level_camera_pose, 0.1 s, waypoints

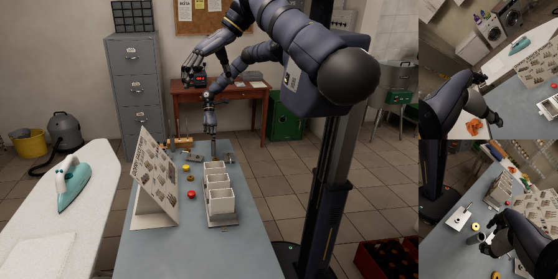R 10 679 1357, 0 100 0, 8 0 -100, 26, tips 15 18 124, 15 75 126, 6 43 74, -10 40 66, -21 39 60. L -4 196 712, 0 100 0, 99 0 11, 96, tips 15 12 123, 21 -106 124, 4 -106 125, -13 -107 122, -28 -104 102. Base. Camera 807, -1 46 89, 100 2 0
R502670589500600500508500400026t500500500i500500500m500500500r500500500l500500500 L499549428500600500599500511096t500500500i500500500m500500500r500500500l500500500 B500500500

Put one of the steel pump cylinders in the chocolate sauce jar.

Rl501500500
